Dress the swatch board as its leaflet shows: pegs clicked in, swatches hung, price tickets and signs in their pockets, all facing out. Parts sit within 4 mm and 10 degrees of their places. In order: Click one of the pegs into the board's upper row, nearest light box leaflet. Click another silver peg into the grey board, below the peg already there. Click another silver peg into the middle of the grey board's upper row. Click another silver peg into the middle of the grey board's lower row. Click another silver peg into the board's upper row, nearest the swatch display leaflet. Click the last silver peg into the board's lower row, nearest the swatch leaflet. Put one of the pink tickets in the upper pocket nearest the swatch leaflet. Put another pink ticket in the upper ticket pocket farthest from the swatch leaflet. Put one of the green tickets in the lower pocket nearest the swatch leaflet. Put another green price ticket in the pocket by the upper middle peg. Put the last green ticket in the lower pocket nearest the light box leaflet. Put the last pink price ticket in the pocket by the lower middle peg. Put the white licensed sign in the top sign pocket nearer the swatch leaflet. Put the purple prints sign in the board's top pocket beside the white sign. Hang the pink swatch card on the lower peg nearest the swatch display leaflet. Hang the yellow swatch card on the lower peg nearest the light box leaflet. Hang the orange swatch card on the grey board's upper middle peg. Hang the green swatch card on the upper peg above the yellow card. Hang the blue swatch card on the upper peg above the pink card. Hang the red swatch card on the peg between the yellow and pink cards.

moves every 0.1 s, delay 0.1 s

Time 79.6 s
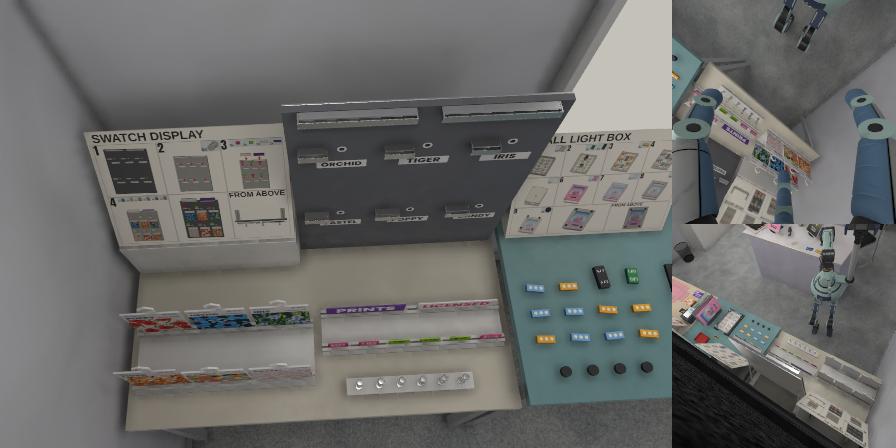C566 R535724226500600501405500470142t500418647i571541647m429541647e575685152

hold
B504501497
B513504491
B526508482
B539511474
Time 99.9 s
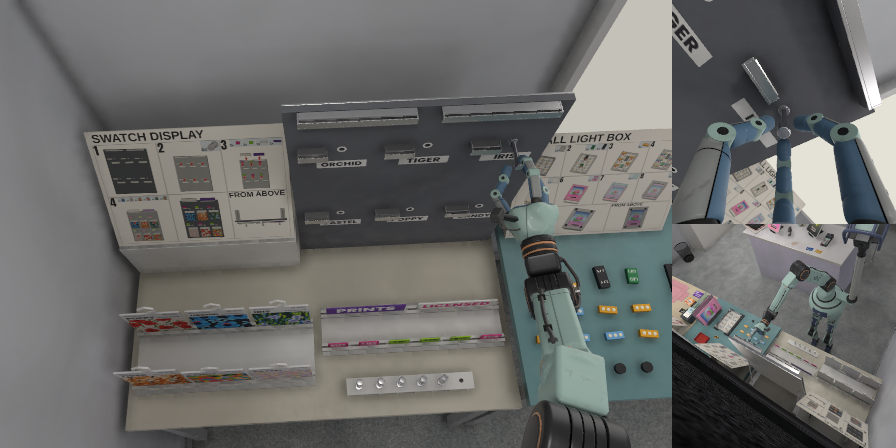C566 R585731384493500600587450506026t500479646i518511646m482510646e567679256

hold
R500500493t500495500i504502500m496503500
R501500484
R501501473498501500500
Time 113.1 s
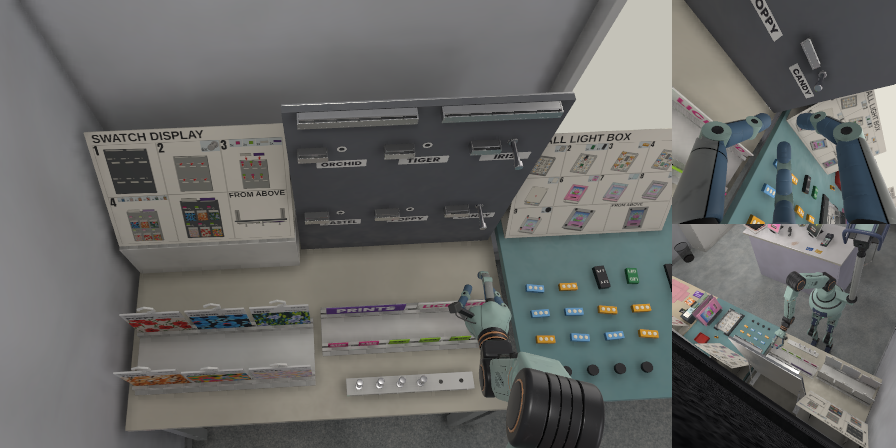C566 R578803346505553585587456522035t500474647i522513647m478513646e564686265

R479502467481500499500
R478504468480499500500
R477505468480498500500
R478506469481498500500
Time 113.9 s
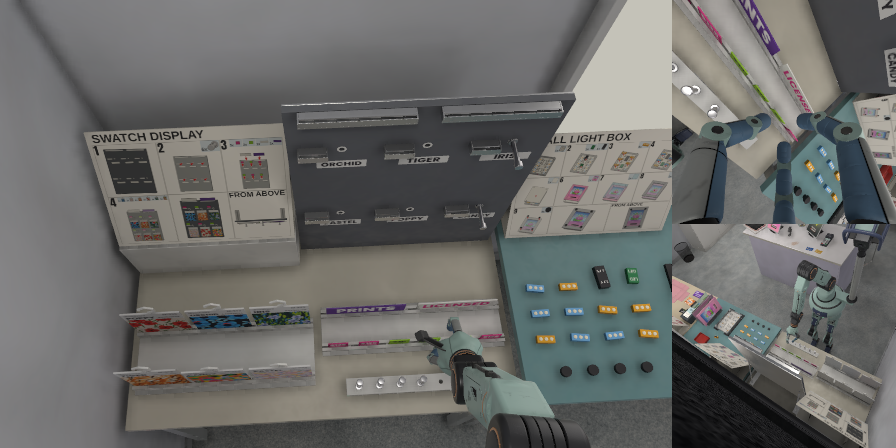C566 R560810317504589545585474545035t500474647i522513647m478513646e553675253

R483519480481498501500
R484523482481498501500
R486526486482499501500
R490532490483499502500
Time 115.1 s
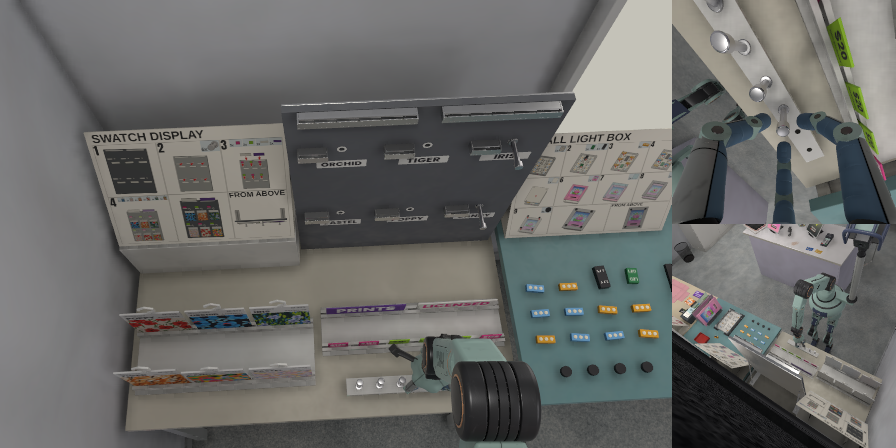C566 R550838305500600500584500554035t500474647i522513647m478513646e550695273

hold
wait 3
R499500500t500512500i489494500m510494500
R499500501500500499500
R499500501t500512500m510494500
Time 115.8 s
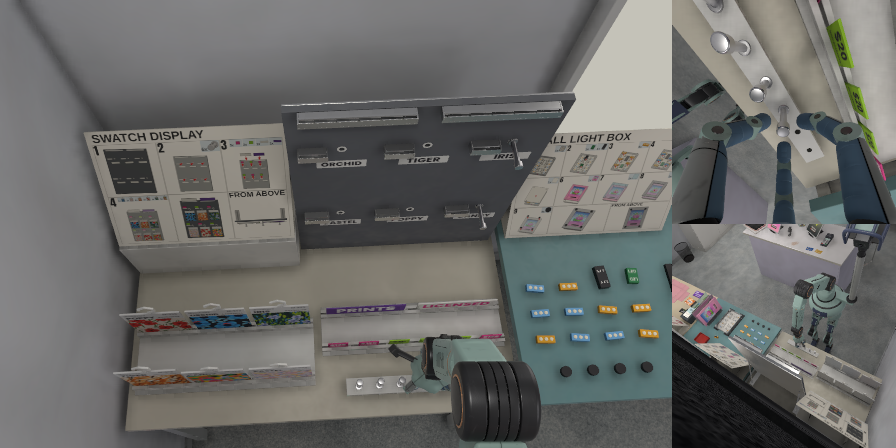C566 R550838305500600500584500554027t500479647i518511647m481511647e549695273

Rt500507497i491494495m509495496
Rt500501500i498499500m503498500
Rt500507497i490494495m509495495
Rt500514493i483491490m516491490
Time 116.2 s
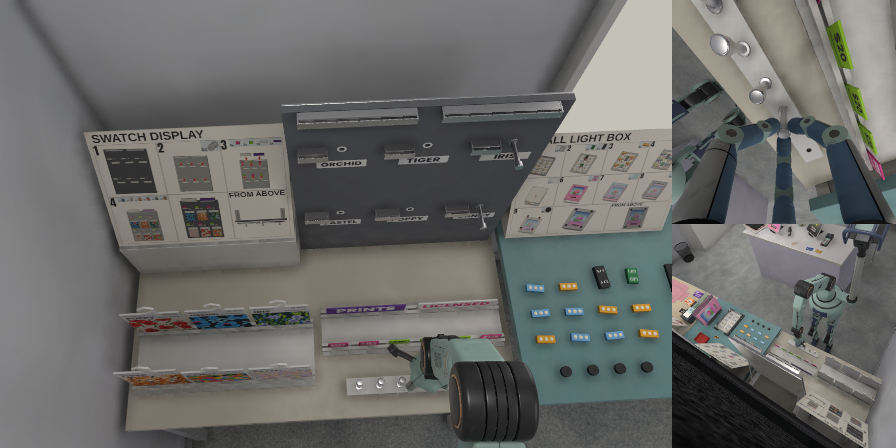C566 R550838305501600500584499554013t500486647i512507647m487507647e549695273

Rt500518490i478488485m521488485
Rt500515492i481489488m518490488
Rt500513493i483490489m516491490
R500499500i484491490
R499493500t500512494
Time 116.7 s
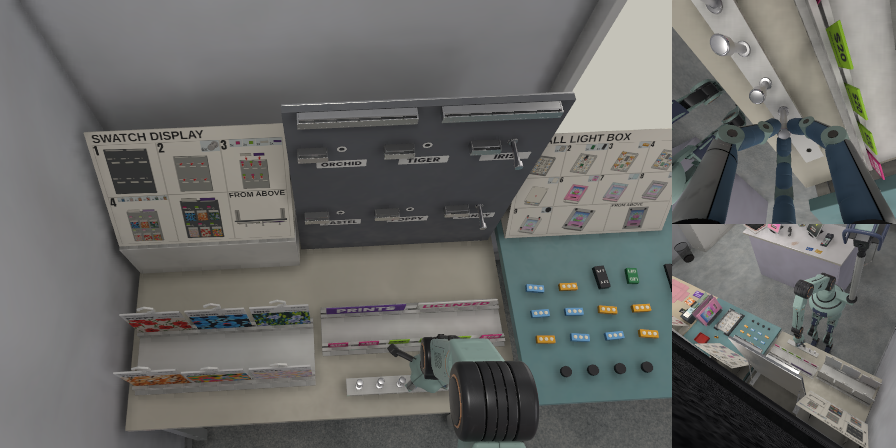C566 R550838305501600500584499554010t500487646i511506646m488507646e549695273

R499486500500500501500
R499477500502500501500
R499468500504500501500
R498460502509500500500
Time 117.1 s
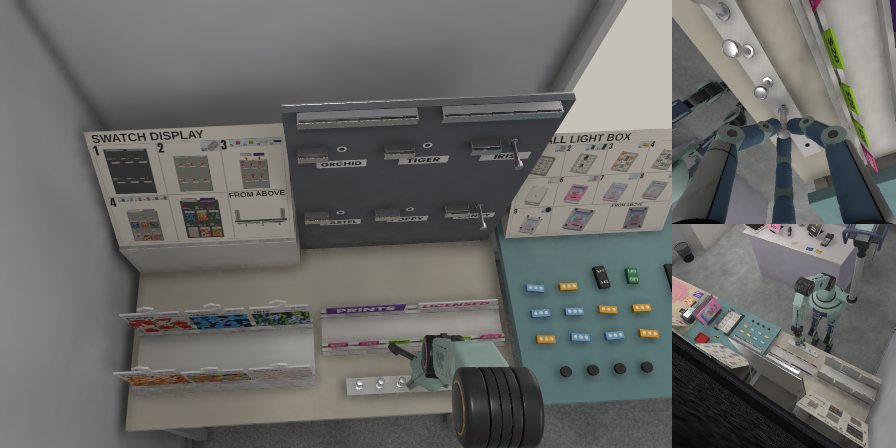C566 R549831305500600503584499554010t500487646i511506646m488507646e549687267

R499454504513500500500m515491491
R499454506516500500500
R499456508518500500500
R498460509518500500500i485492491
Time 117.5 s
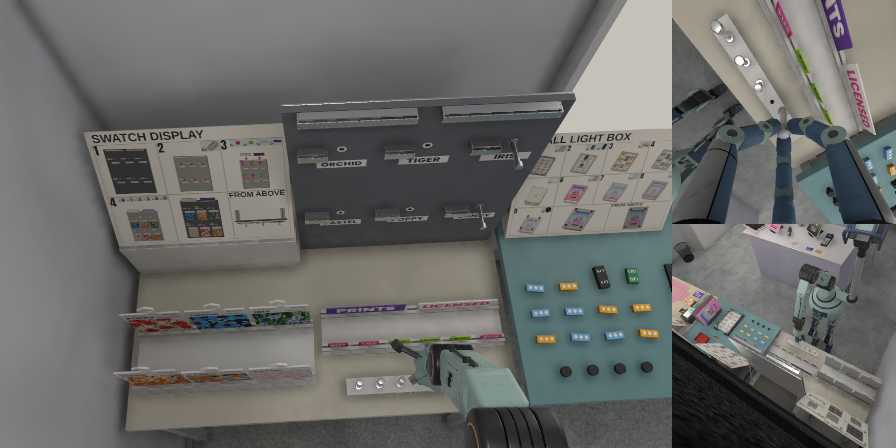C566 R549811308500597524584487553010t500487646i511506646m488507646e549672250

R498461510517500500500
R498461511517500500500
R499462512518500501500
R499462514519500501500
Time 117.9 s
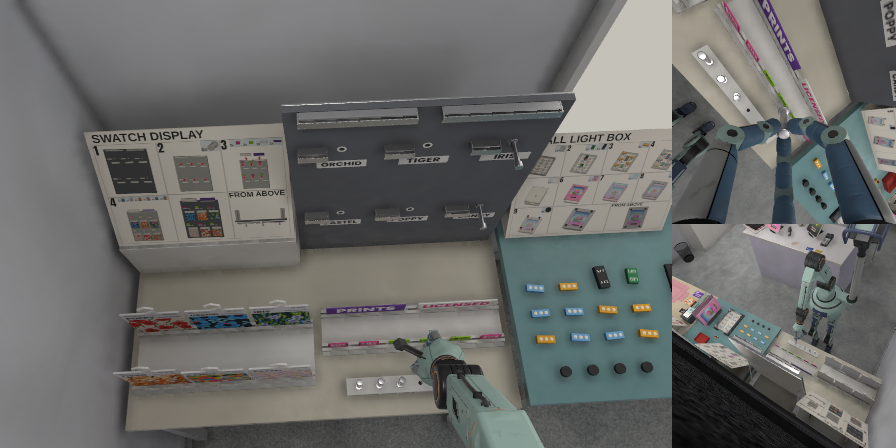C566 R548793313500587549584474547010t500487646i511506646m488507646e549663235

R498463514518500501500
R498463515518500500500
R499462516518500500500
R499462517518500501500
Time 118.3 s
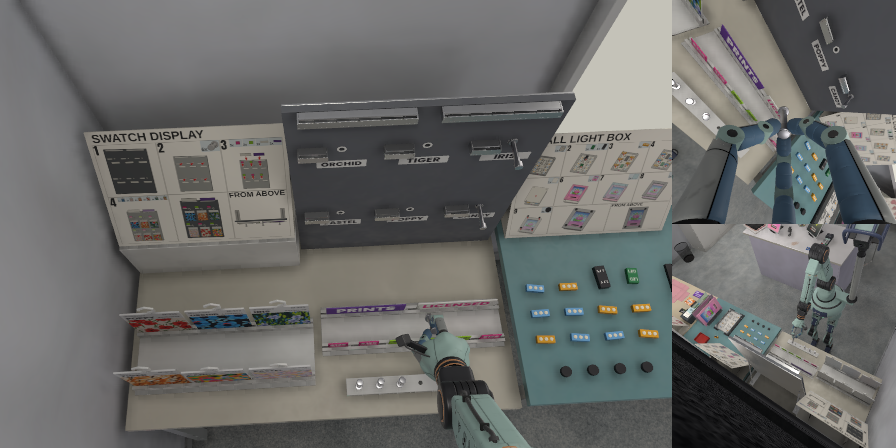C566 R547775320499570571584463538010t500487646i511506646m488507646e549660225

R499462519518500501500
R498463520518500501500
R498462522519500501500
R498463524519500501500
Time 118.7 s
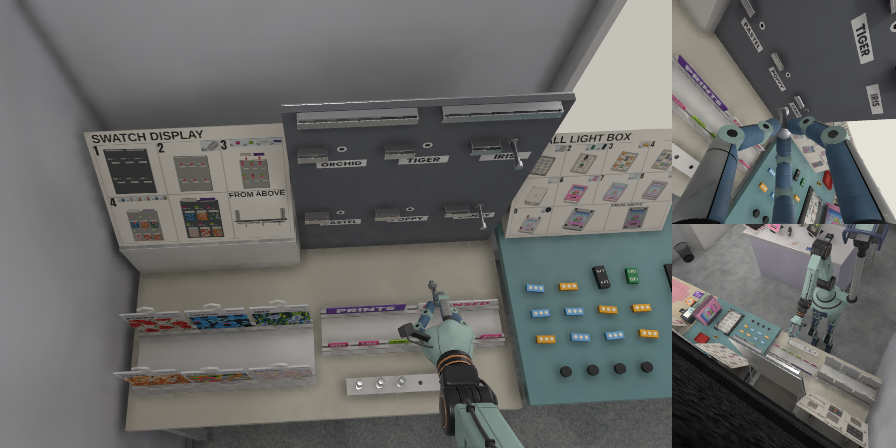C566 R547757329498549587585455527010t500487646i511506646m488507646e549659221

R498464527519500501500
R497466530519499501500
R497468534518499501500
R497472540517499501500
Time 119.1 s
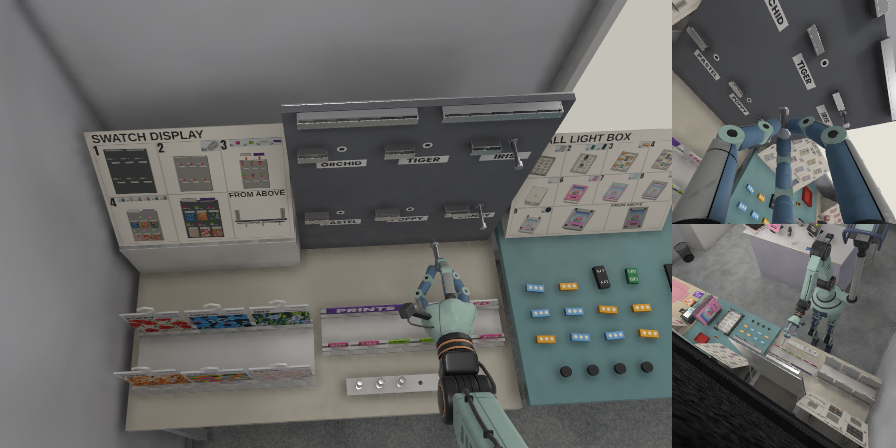C566 R545741342497523597586450514010t500487646i511506646m488506646e549660227

R497478543516499501500
R498486542512500501500
R498493537508500501500
R498497528
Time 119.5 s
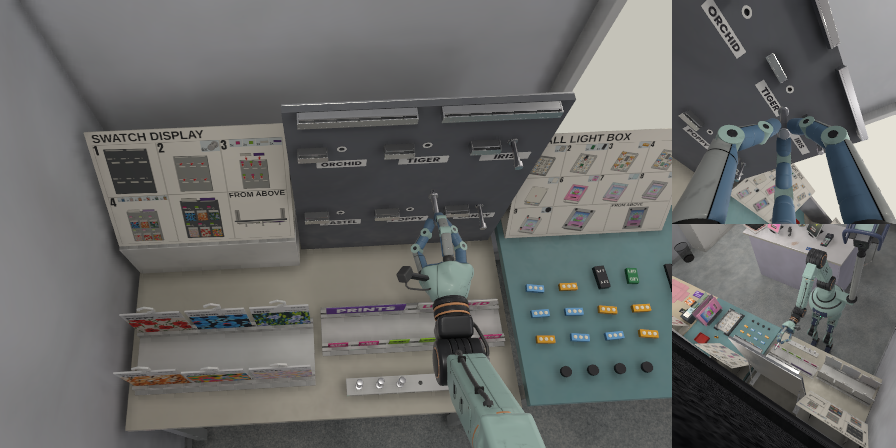C566 R544731360496503600586450505010t500487646i511506646m488506646e548666241

R499500518
R500501509
hold
R500500500501500500500
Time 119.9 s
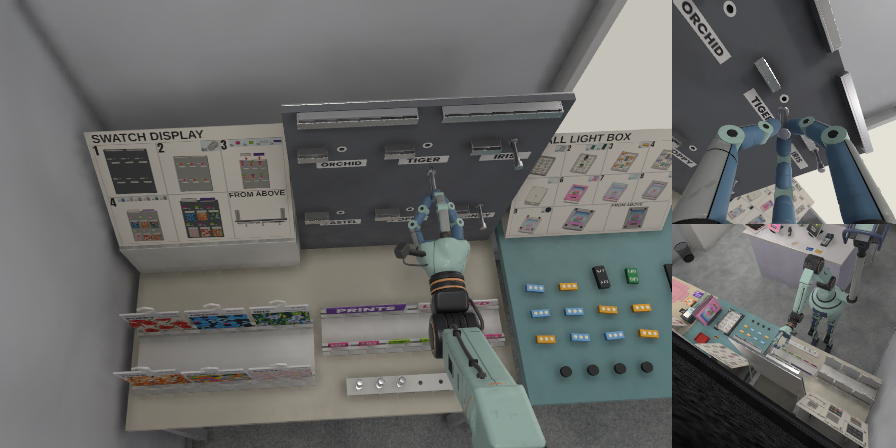C566 R544731367496501600586450504010t500487646i511506646m488506646e548668244

hold
hold
hold
hold
R500500505501500500500
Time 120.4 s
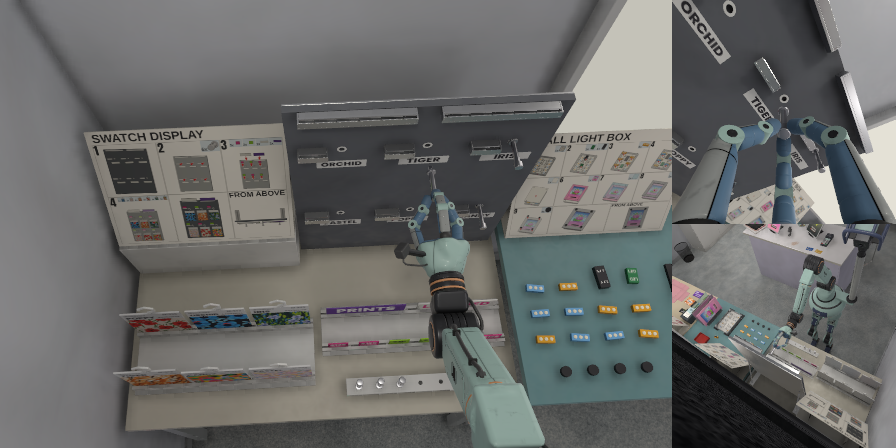C566 R544731367496500600586450504010t500487646i511506646m488506646e548668244

R499500511502500500500
R499500517
R499501520
R499500518
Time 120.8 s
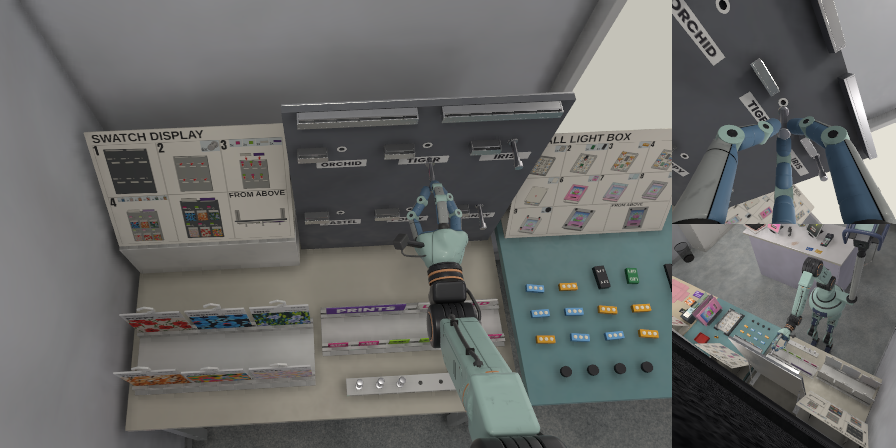C566 R544731374496498600586450503010t500487646i511506646m488506646e548671249

R499500513
R499500509
R499500508
R499500508
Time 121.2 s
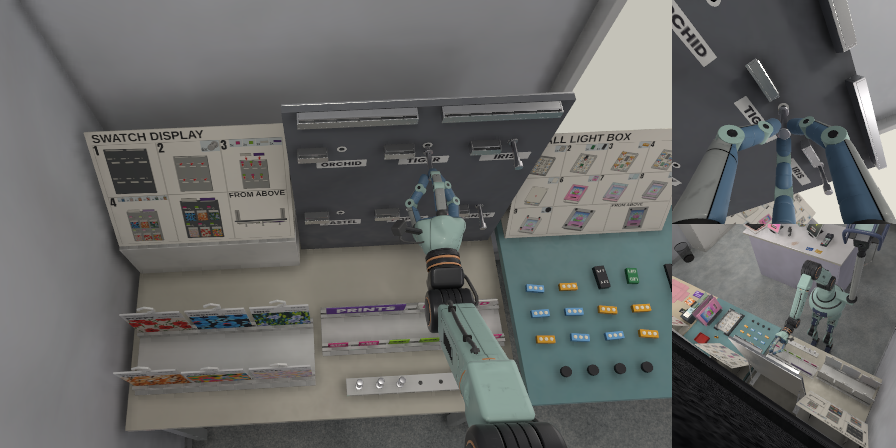C566 R543731379496498600586450503010t500487646i511506646m488506646e548674252

R500500508
R500500508
R499500510
R499500510
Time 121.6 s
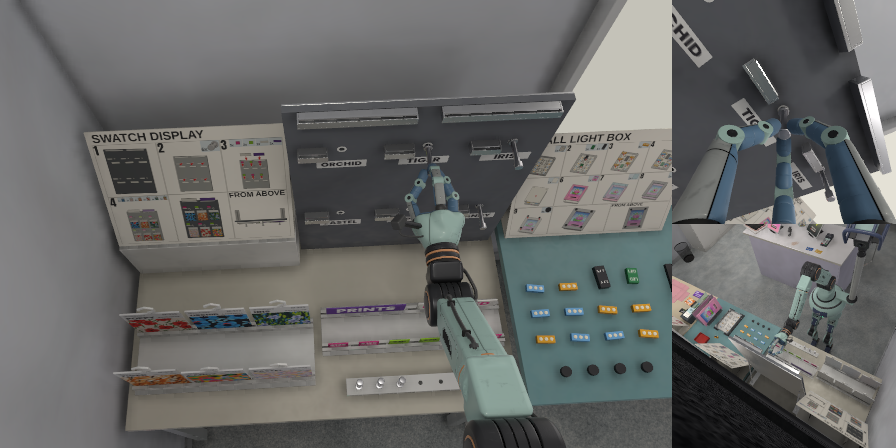C566 R543731381496498600586450503010t500487646i511506646m488506646e548675254

R499501510
Rt500513493i484491490m516491490
hold
R500500503t500514493i484490490m517490490
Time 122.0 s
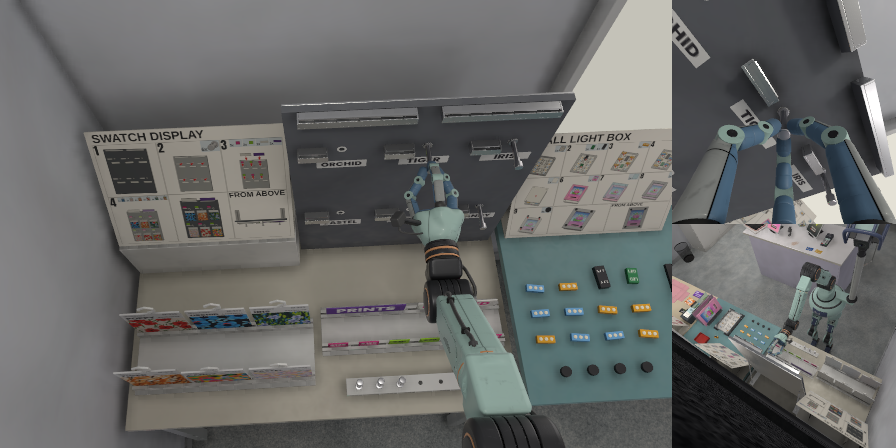C566 R543731382496498600586450503010t500488646i511506646m488507645e548675254

R500500500t500514492i483489489m518489489
R500500498t500515492i482489488m519489488
R500500497
R500500497
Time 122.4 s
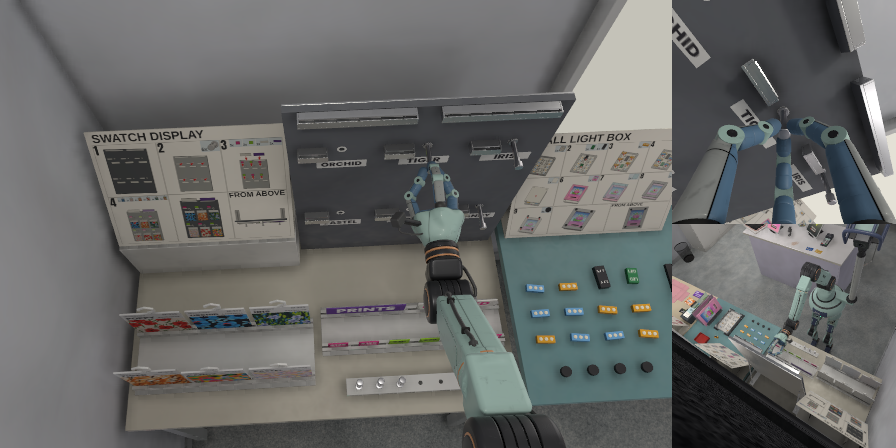C566 R543731382496498600586450503010t500488646i511506646m488507646e548675254

hold
R500500497
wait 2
R500500498t500508496i491495495m510494495
Rt500500499i499500500m501500500
Rt500498500i502501500m498501500
Rt500496500i503502500m497502500
Rt500494500i506503499m495503499
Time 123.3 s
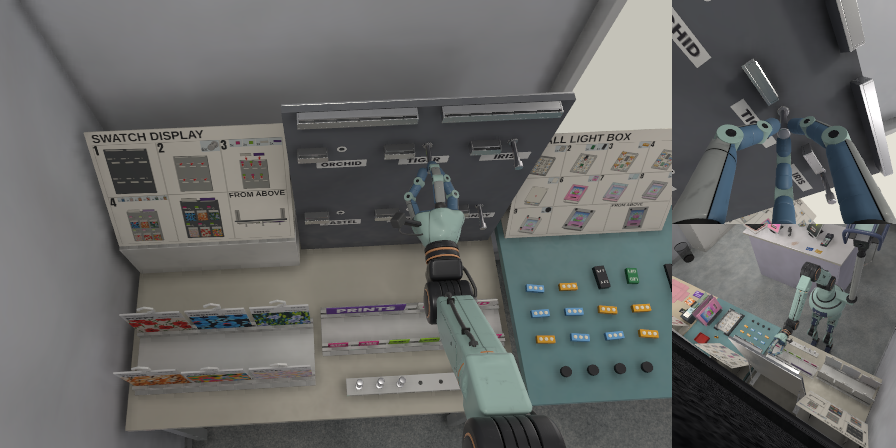C566 R543731381496498600586450503014t500485646i512507647m486508646e548675254

Rt500494500i506503500m495503500
Rm497502500
Ri502501501m499501501
R500500499t500495501i505503501m496503501
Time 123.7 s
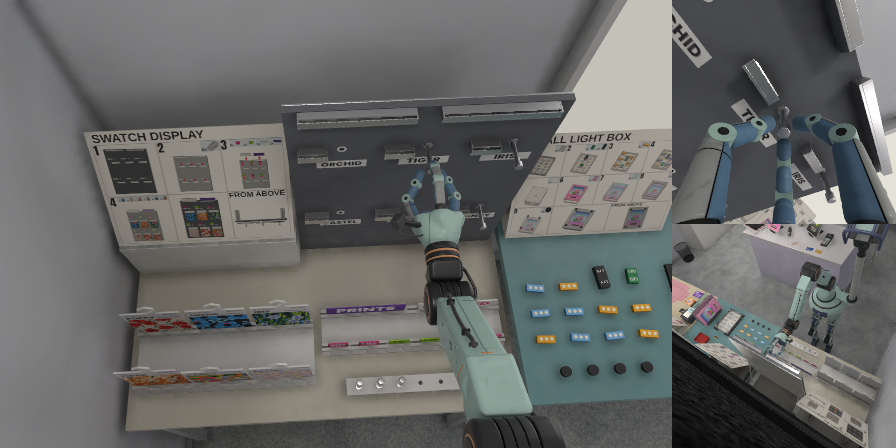C566 R543731381496498600586450503026t500479646i518510646m482510646e548675253

R500500493
R501500484i504502500
R502502471497500500500t500498500m498501500
R502504461494500500500
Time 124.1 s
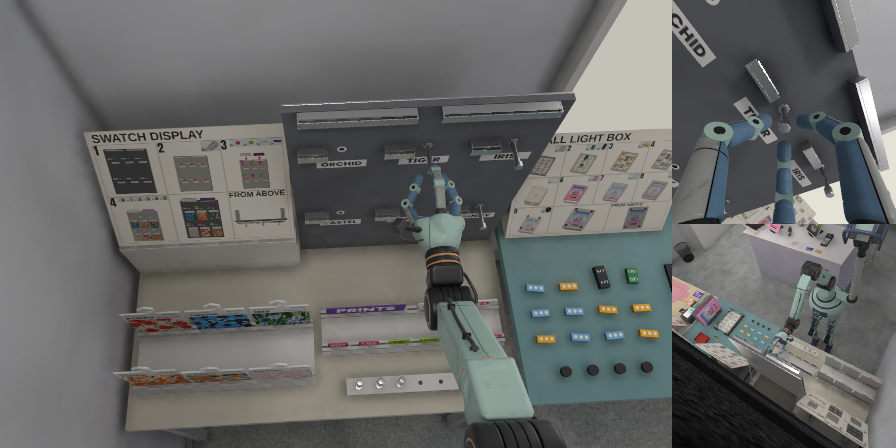C566 R543731376496499600586450503035t500475647i522513647m478513647e548671249

R501511454489500500500
R500519452485500500500
R499526454482499500500
R498531458481499500500
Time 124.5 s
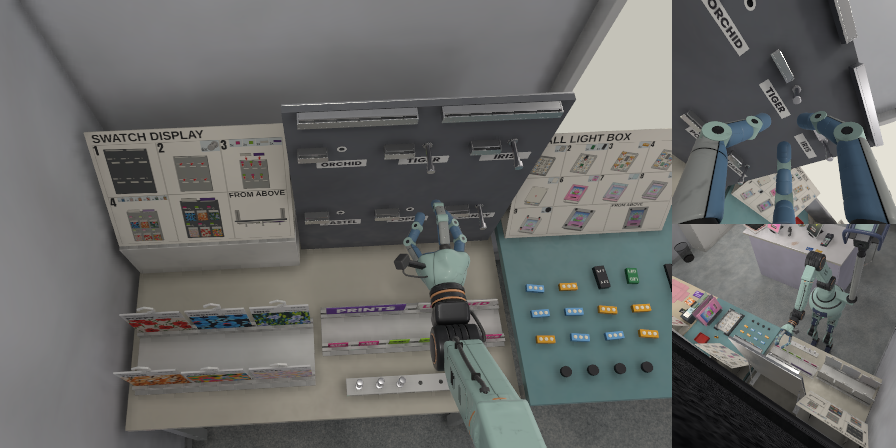C566 R544738356495516599586451512036t500474647i522513647m478513647e548663234

R498534462480500500500
R497536465480500500500
R497538468480500500500
R497538470480499499500
